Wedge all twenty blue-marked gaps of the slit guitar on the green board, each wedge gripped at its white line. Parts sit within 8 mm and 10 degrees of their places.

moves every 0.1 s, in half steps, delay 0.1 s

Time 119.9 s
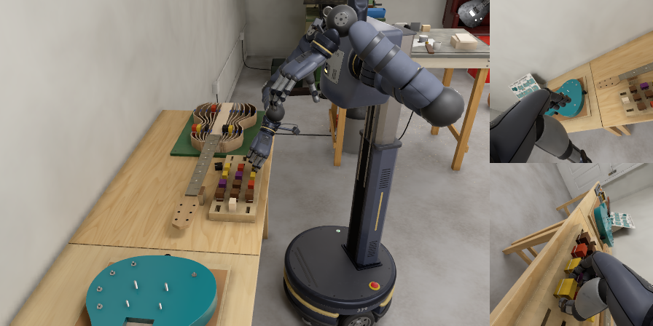C532 R501706579458591505488500401021t515522624i515572625m507544575r490540566l479539559e524668680 L527604496500600500597500522096t515512623i521394624m504394625r487393622l472396602e610600471

Ri500490500
Rt500502500i500499500
Rt501509498i501496498m500500498r500500499l500500499
Rt502515496i502490496m500500497r500500497l501500497
Rt502517495i502485495
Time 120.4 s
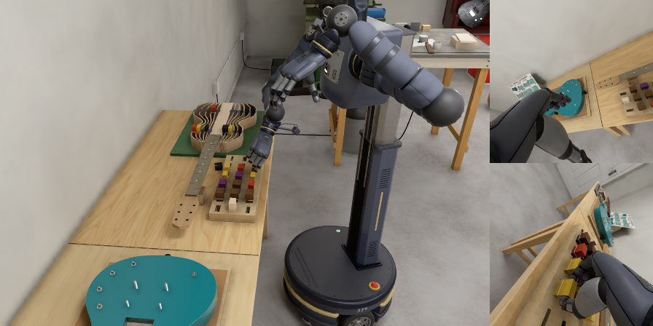C532 R502706579458591505488500401016t515524625i515568626m507544574r490540566l479539559e524668680 L527604496500600500597500522096t515512623i521394624m504394625r487393622l472396602e610600471

Rm500500497r500500497
R500496502t501515496i502484496m500500497r500500497l501500498
R500468502m500500497l500500498
R500436500m500500497r500500497l500500498
R498410504m500500497r500500497l500500498e465472494
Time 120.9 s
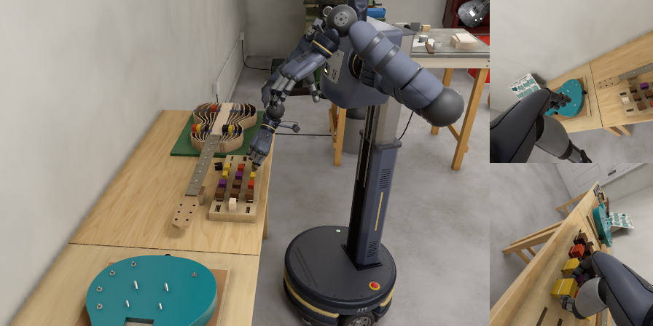C532 R501701579458591505488500401014t515526624i515568625m507544569r491540561l479539555e523668680 L527604496500600500597500522096t515512623i521394624m504394625r487393622l472396602e610600471

R496404517e460464502
R485422550m500500497r500501497l500501498
R479450583
R475474601m500500497l500501498
R474490608m500501498r499501499l500501499
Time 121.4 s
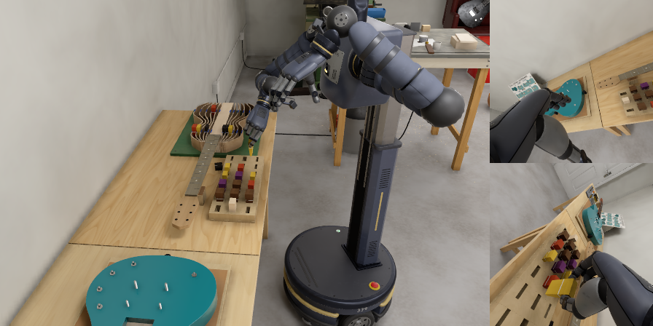C532 R499683589458591505488500401014t515526624i515568625m507544565r491541557l479540552e516659687 L527605496500600500597500522096t515512623i521394624m504394625r487393622l472396602e611600471

R472498608
R472498606
R471498604r500502499l500501499
R474498606
R472498608
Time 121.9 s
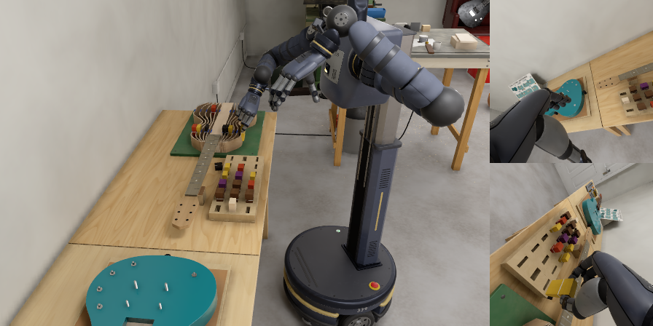C532 R491681620458591505488500401015t515526624i515568625m507545563r490542556l478542551e525644717 L527604496500600500597500522096t515512623i521394624m504394625r487393622l472396602e611600471

R472498608
R472498606
R473502602
R477512585
R483522562
